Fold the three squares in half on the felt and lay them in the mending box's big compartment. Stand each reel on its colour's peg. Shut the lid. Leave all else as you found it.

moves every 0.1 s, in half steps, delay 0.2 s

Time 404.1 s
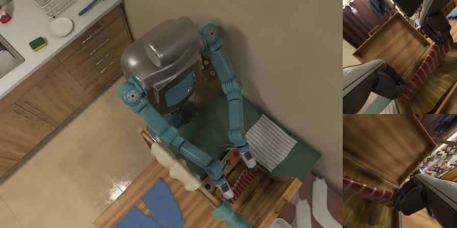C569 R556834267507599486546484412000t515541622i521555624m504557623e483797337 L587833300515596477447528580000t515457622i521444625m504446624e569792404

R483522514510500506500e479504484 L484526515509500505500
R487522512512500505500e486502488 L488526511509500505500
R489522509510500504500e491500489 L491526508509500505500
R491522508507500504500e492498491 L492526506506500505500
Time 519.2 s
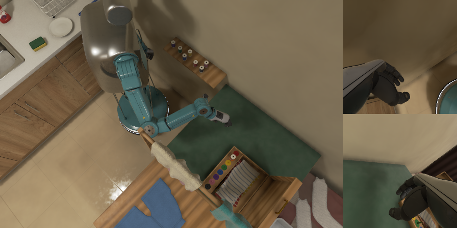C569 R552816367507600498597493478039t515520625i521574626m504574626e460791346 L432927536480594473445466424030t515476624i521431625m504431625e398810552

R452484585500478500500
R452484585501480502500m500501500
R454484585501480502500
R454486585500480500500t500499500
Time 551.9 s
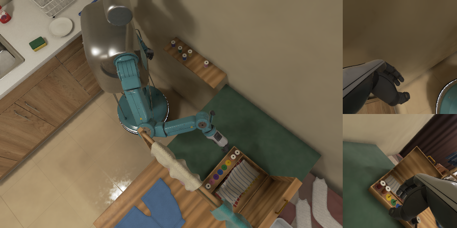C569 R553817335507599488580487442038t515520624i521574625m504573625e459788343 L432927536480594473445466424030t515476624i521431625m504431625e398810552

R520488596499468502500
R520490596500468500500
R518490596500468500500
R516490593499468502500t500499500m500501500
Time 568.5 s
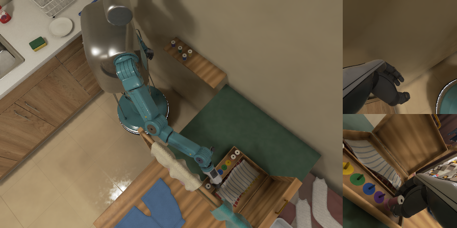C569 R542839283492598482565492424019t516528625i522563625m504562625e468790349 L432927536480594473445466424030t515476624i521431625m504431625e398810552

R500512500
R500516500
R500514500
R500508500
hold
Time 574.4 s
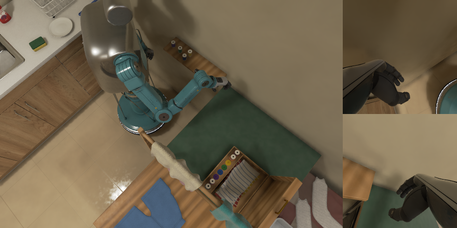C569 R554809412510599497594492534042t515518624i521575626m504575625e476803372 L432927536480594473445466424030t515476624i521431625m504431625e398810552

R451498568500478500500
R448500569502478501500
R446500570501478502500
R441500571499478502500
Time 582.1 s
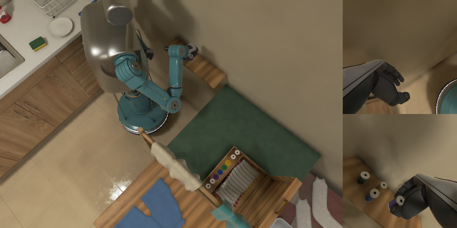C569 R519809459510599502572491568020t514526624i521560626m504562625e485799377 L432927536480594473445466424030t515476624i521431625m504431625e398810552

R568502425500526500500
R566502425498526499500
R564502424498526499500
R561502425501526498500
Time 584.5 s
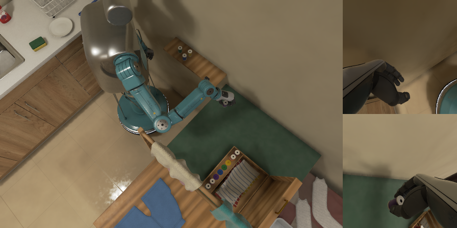C569 R563812387508599494600491495020t515526624i521560626m504562625e476790354 L432927536480594473445466424030t515476624i521431625m504431625e398810552

hold
Re498512514
hold
hold
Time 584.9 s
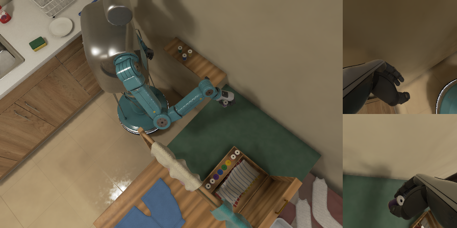C569 R563812387508599494600491496020t515526624i521560626m504562625e475796360 L432927536480594473445466424030t515476624i521431625m504431625e398810552

hold
R498500462500508500500
R496502424500516500500
R493506409500518500500
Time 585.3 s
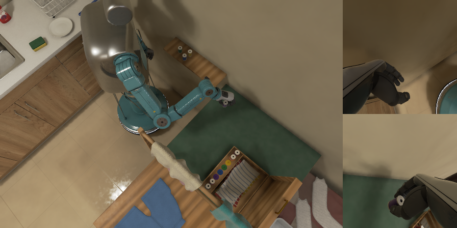C569 R563812384508599494599491493020t515526624i521560626m504562625e475796359 L432927536480594473445466424030t515476624i521431625m504431625e398810552

R495506410500518500500
R496506414500518500500
R494506415500518500500
R493508417500520500500
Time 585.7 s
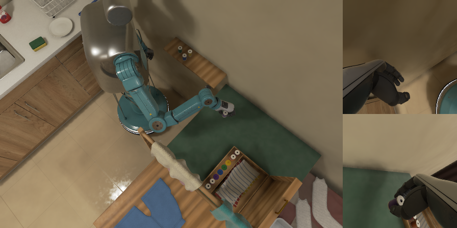C569 R561813365507600493598492480020t515526624i521560626m504562625e469794353 L432927536480594473445466424030t515476624i521431625m504431625e398810552

R493508419500520500500
R492510423498518499500
R492510423498518499500
R491510425500518500500
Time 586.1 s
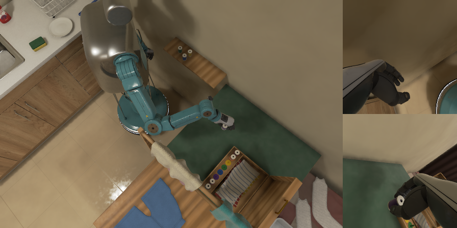C569 R560815350507600493594492468020t515526624i521560626m504562625e465792349 L432927536480594473445466424030t515476624i521431625m504431625e398810552

R491510427500518500500
R492512430498518499500
R492512431498520499500
R489512433500520500500
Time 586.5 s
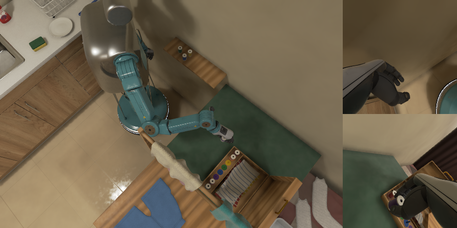C569 R557817332506600492589491454020t515526624i521560626m504562625e463791347 L432927536480594473445466424030t515476624i521431625m504431625e398810552

R489512433500518500500
R489512435500518500500
R488514437498518499500
R487514441498514499500
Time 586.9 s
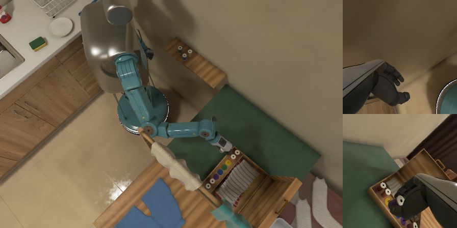C569 R555820317504600492581492442020t515526624i521560626m504562625e463790346 L432927536480594473445466424030t515476624i521431625m504431625e398810552

R486516443500508500500
R488516443500506500500
R488518445498506499500
R487520449498506499500
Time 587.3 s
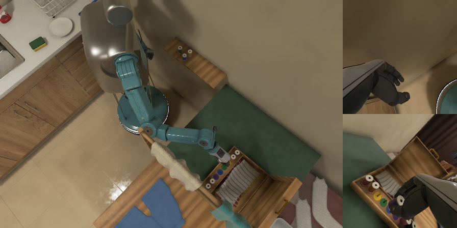C569 R552824304503600491576492436020t515526624i521560626m504562625e463788345 L432927536480594473445466424030t515476624i521431625m504431625e398810552

R485520448500506500500
R486522451500506500500
R487522457500506500500
R491514473t500510498i499491497
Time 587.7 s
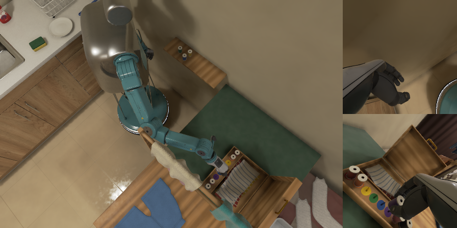C569 R549827294503600491574492433020t515526624i521560626m504562625e463786344 L432927536480594473445466424030t515476624i521431625m504431625e398810552

R496502491498502499500
hold
hold
R502508499
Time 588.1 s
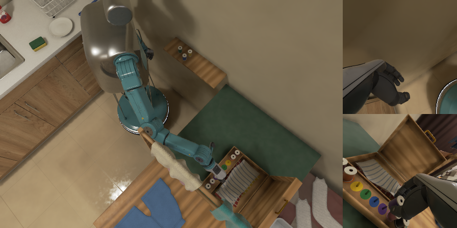C569 R548830290503599490572491431020t514526624i521560626m504562625e463786343 L432927536480594473445466424030t515476624i521431625m504431625e398810552

R505516497
R504518499
R504516499t503510498
R504514499
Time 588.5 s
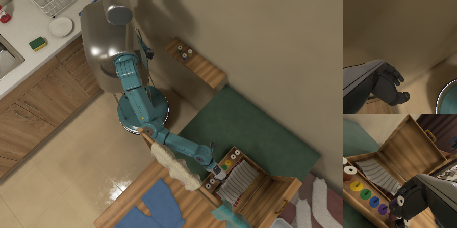C569 R548832289503599490572491431020t514526624i521560626m504562625e465786344 L432927536480594473445466424030t515476624i521431625m504431625e398810552

R502514501
R500514500
R500514500
R500514500
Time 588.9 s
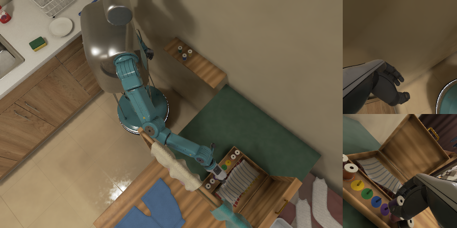C569 R549835289503599490572491431020t515525624i521560626m504562625e466787345 L432927536480594473445466424030t515476624i521431625m504431625e398810552

R500514500
R500512500
R500512500
hold
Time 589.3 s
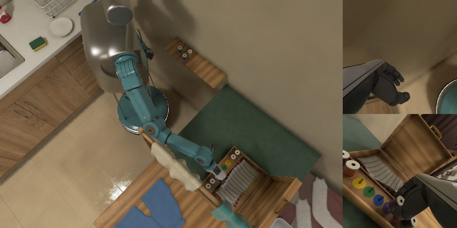C569 R549838289503599490572491431020t515525624i521560626m504562625e466787346 L432927536480594473445466424030t515476624i521431625m504431625e398810552

hold
hold
R500506500
R500510500
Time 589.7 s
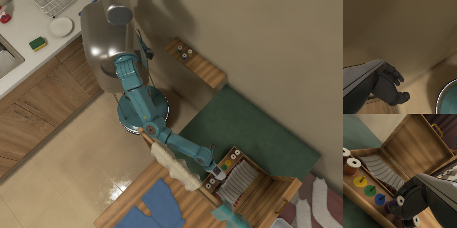C569 R549839289503599490572491431020t515525624i521560626m504562625e467788346 L432927536480594473445466424030t515476624i521431625m504431625e398810552

R500514500
R500512500
R500508500
hold
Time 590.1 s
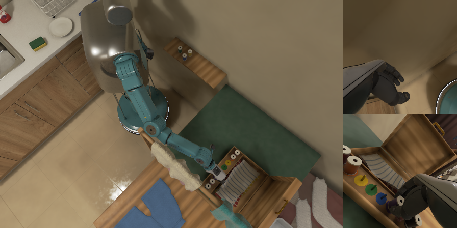C569 R549842289503599490572491431020t515525624i521560626m504562625e467788347 L432927536480594473445466424030t515476624i521431625m504431625e398810552

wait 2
Rt501505499i500496499m500499500
Rt501500500i500499500m500499500
Rt500499500i500501500m500501500
Rt500499500i500502500m500502500
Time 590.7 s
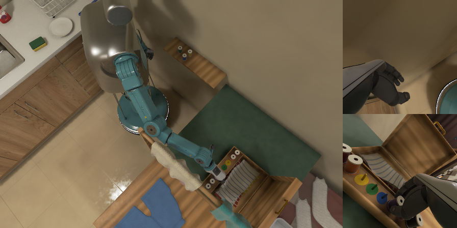C569 R549842289503599490572491431021t515525624i521560626m504562626e467788347 L432927536480594473445466424030t515476624i521431625m504431625e398810552

Rt500498500i500502500m500503500
Rt500497500i500503500m500504500
Rt500493500i500511500m500510500
Rt500496500m500508500
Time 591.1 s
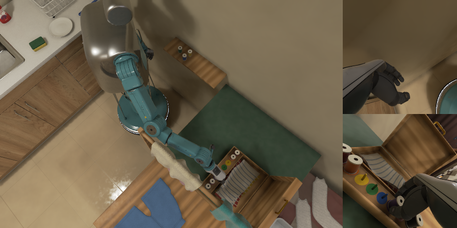C569 R549842289503599490572491431026t515522624i521563626m504565626e467788347 L432927536480594473445466424030t515476624i521431625m504431625e398810552

Rt500499500
Rt500502500
hold
hold
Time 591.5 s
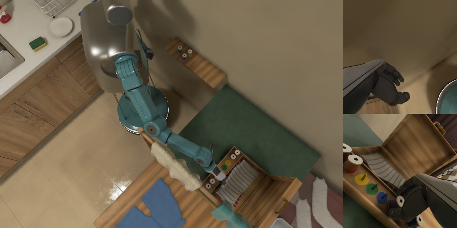C569 R549842289503599490572491431038t515520624i521573626m504573626e467788347 L432927536480594473445466424030t515476624i521431625m504431625e398810552

R500494500
R500480500
R500470500
R498470499
R500470500
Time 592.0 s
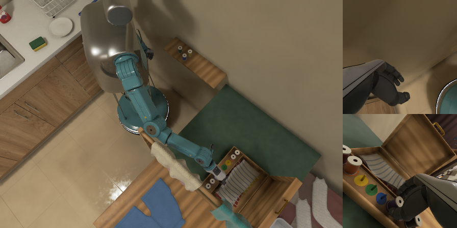C569 R549839289503599490572491431037t515520624i521573626m504573626e466787346 L432927536480594473445466424030t515476624i521431625m504431625e398810552

R500468500
R500476500
R500488500
hold
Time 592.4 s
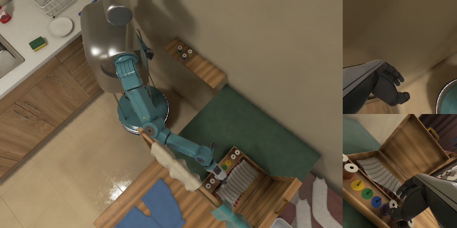C569 R549833289503599490572491431037t515520624i521573626m504573626e465786344 L432927536480594473445466424030t515476624i521431625m504431625e398810552

hold
hold
R505486526500494500500
R510472555500488500500
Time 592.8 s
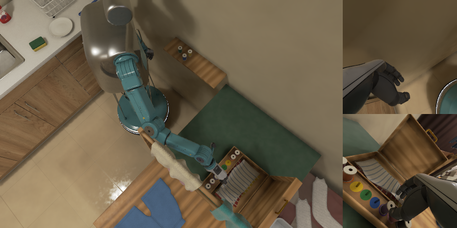C569 R549832290503599490572491432037t515520624i521573626m504573626e465786344 L432927536480594473445466424030t515476624i521431625m504431625e398810552

R513468568502486501500e480508497
R512470570502488501500e486504498
R510472569502488501500
R508476570502486501500
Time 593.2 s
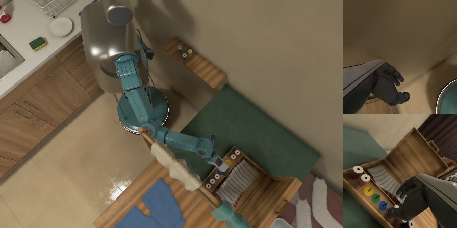C569 R552825302504599491578491438037t515520624i521573626m504573626e462788344 L432927536480594473445466424030t515476624i521431625m504431625e398810552

R509480575502484501500
R510482577502482501500m500501500
R511484582502480501500
R511484584501480498500
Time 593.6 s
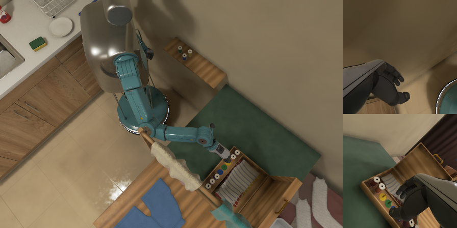C569 R554821318505600492585492447038t515520624i521573626m504573626e460790345 L432927536480594473445466424030t515476624i521431625m504431625e398810552

R512484586501482498500
R512486588502482501500t500499500i500501499
R513486590502482501500
R512484592502482499500m500501500
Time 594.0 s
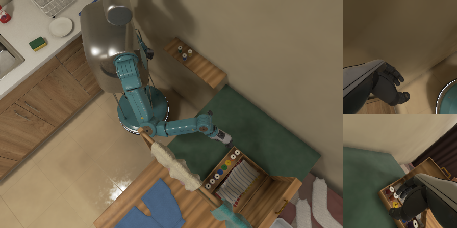C569 R556818337507600493591491460038t515520624i521573626m504574626e461792347 L432927536480594473445466424030t515476624i521431625m504431625e398810552

R510486594502480499500
R508488593502480499500
R508488595502482499500
R508488595502482501500t500499500i500501500
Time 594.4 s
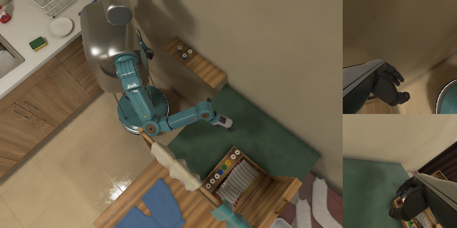C569 R559814357508600495596490473040t515520624i521574625m504574626e465794351 L432927536480594473445466424030t515476624i521431625m504431625e398810552

R506488595502480501500
R502490594502480501500
R498492591502482499500
R496492590502482499500m500501499
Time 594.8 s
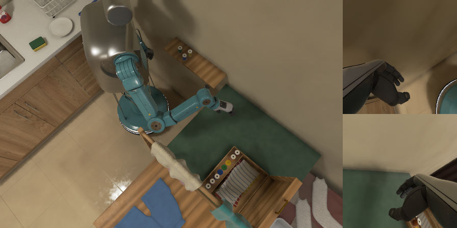C569 R560812380509600497599491488041t515519624i521575625m504574626e470796356 L432927536480594473445466424030t515476624i521431625m504431625e398810552

R491490589502482499500
R487492586502480501500m500501500
R484494583502480501500
R481496580502482499500t500499500i500501500
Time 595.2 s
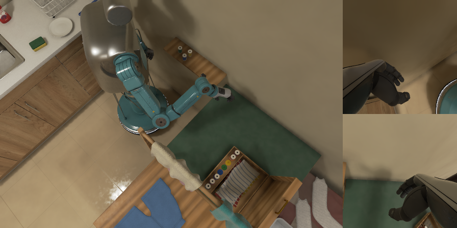C569 R558810399510600499600490502041t515519624i521575625m504576625e475798362 L432927536480594473445466424030t515476624i521431625m504431625e398810552

R473496576502482499500
R468496572500480500500
R462498571500480500500
R456498571502480501500
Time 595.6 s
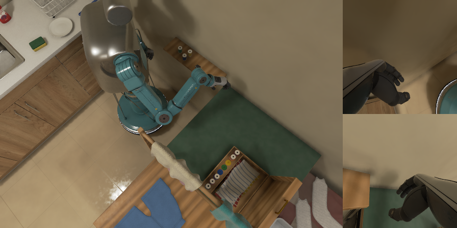C569 R553809414510599501598489514042t515518624i521576625m504576625e477800368 L432927536480594473445466424030t515476624i521431625m504431625e398810552

R449498573502480501500
R446498577500480500500
R441500579500480500500
R439500581500480500500
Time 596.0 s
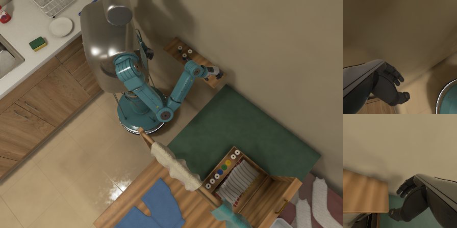C569 R543809430510599503595489528043t515518624i521576625m504576625e477803373 L432927536480594473445466424030t515476624i521431625m504431625e398810552

R435498580499478502500
R435498580501478502500
R436500578502480501500
R437500574500480500500
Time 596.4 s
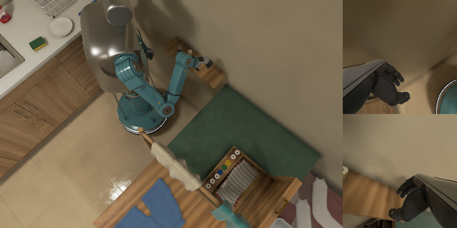C569 R527809449509599505589489544043t515518624i521576625m504576625e477806382 L432927536480594473445466424030t515476624i521431625m504431625e398810552

R441498573500480500500e507506543
R444498570500480500500
R450500563500478500500
R456500556501478502500
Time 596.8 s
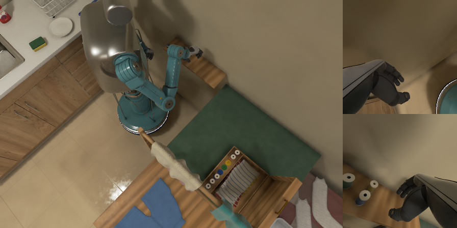C569 R515809465509599506581489557043t515518624i521576625m504576625e478808391 L432927536480594473445466424030t515476624i521431625m504431625e398810552

R461502552501482502500
R464502548500486500500
R467506545500486500500e511496522
R470508542500486500500e520490512
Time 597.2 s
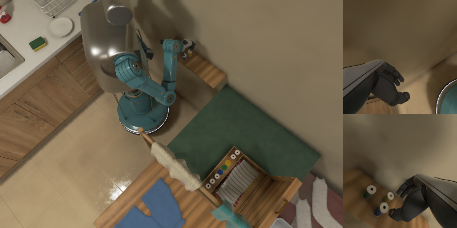C569 R506809476508599507573489567043t515518624i521576625m504576625e478809399 L432927536480594473445466424030t515476624i521431625m504431625e398810552

R473510538502486501500e514490510
R476512537502486501500e512490507
R479514534500486500500e517488505
R482512528500486500500e513492506
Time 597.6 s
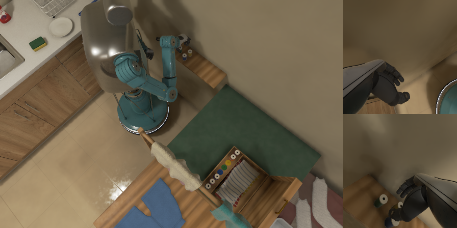C569 R501811484507599508566489574043t515518624i521576625m504576625e481807402 L432927536480594473445466424030t515476624i521431625m504431625e398810552

R489508518e503498503
hold
hold
hold
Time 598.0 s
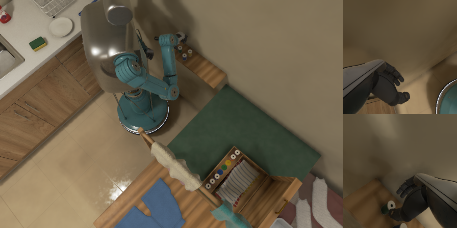C569 R499813488507599508562489578043t515518624i521576625m504576625e483805403 L432927536480594473445466424030t515476624i521431625m504431625e398810552

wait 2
R500510500
R500520500
R501524498
R501522498
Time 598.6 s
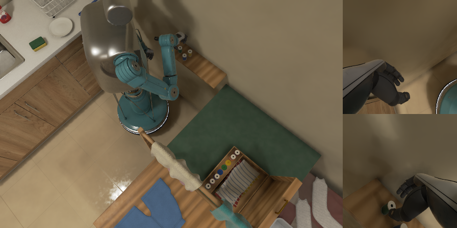C569 R499814488507599508562489577043t515518624i521576625m504576625e482806402 L432927536480594473445466424030t515476624i521431625m504431625e398810552

R500522500
R500524500
R500524500
R501522498
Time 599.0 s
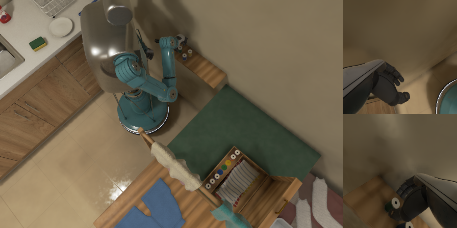C569 R499820487507599508562489578043t515518624i521576625m504576625e480807399 L432927536480594473445466424030t515476624i521431625m504431625e398810552

R500512500
R500504500
hold
Rt500503500i500498500m500497500
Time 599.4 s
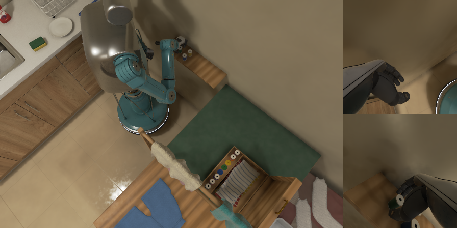C569 R499823487507599508562489577043t515518624i521576625m504576625e479808398 L432927536480594473445466424030t515476624i521431625m504431625e398810552

Rt500505500i500496500m500495500
Rt500505500m500495500
Rt500505500i500496500m500495500
Rt500504500i500496500m500495500
Rt500504500i500496500m500495500
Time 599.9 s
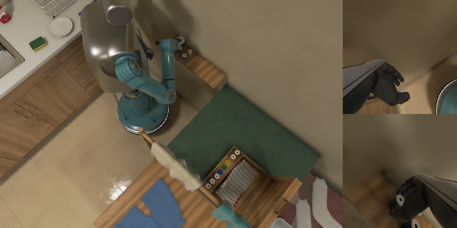C569 R499823487507599508562489577033t515523624i521572625m504570625e479808398 L432927536480594473445466424030t515476624i521431625m504431625e398810552

Rt500504500i500496500m500495500
Rt500504500i500496500m500495500
Rt500504500i500496500m500495500
Rt500499500i500496501m500499500
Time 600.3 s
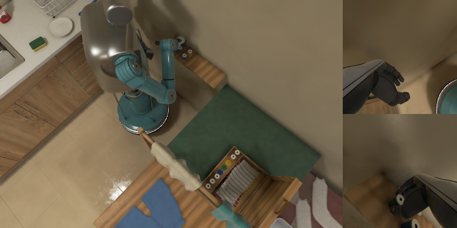C569 R499823487507599508562489577024t515527624i521567625m504565626e479808398 L432927536480594473445466424030t515476624i521431625m504431625e398810552

Rt500501499i500501500m500498499
Rt500506499i500499500m500497499
Rt501511498i500497499m500496499
Rt501511498i500495499
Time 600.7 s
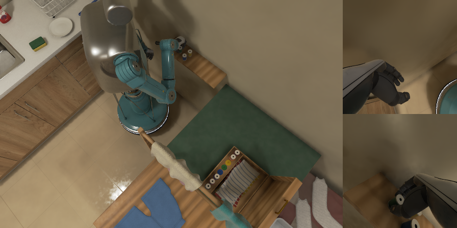C569 R499823487507599508562489577022t515527624i521565626m504563626e479808398 L432927536480594473445466424030t515476624i521431625m504431625e398810552

Ri500494498m500495498
Rm500494498
Rt500508498
Rt500507498i499496499m501496498
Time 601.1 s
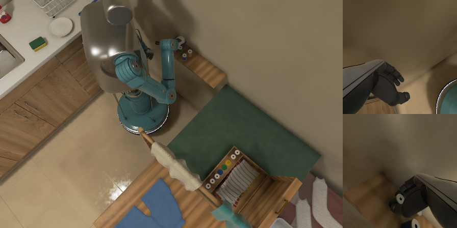C569 R499823487507599508562489577019t516529624i522565625m504563626e479808398 L432927536480594473445466424030t515476624i521431625m504431625e398810552

hold
R500498500i499497499m501496499
R500484500
R498468499
